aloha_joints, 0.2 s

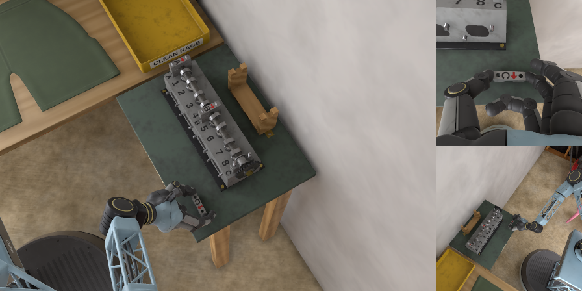R joints 64 86 43 135 1 -66 24, 605 -106 847, 74 -9 -67, -10 -99 2, 61, tips 0 -43 176, 30 50 178, 0 42 179, -30 -26 119. Torso joints 671. Base. Camera 457 -496 2252, 20 34 -92, 85 -53 -1
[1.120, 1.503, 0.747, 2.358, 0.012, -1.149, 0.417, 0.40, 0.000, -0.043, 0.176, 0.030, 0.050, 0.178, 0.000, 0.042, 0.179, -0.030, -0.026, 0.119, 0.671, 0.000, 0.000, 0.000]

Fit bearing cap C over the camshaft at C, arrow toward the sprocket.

[1.120, 1.503, 0.747, 2.359, 0.012, -1.149, 0.417, 0.30, 0.000, -0.029, 0.174, 0.030, 0.051, 0.178, 0.000, 0.026, 0.175, -0.030, -0.026, 0.119, 0.671, 0.000, 0.000, 0.000]
